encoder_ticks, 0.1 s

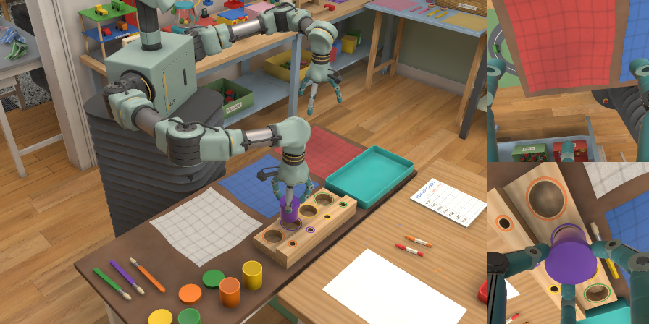R joints 97 33 -98 78 -117 105 90, 579 -228 120, 0 0 -100, -19 98 0, 52, tips 0 -31 146, 32 19 146, -29 17 146. L joints 105 42 -95 93 -117 116 -77, 518 231 204, 0 0 -100, 0 -100 0, 142, tips 0 82 147, 71 -41 147, -71 -41 147. Torso joints 261. Base. Camera 869 -1229 1009, -32 74 -59, 92 39 -1
3149,2428,929,2935,718,3246,3068,52,0,-31,146,32,19,146,-29,17,146,3243,2521,971,3108,717,3368,1171,142,0,82,147,71,-41,147,-71,-41,147,261,0,0,2048

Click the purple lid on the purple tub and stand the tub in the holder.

3134,2420,930,2922,715,3232,3070,37,1,-10,138,0,2,131,-1,3,133,3243,2521,972,3108,717,3368,1172,142,0,82,147,71,-41,147,-71,-41,147,261,0,0,2048
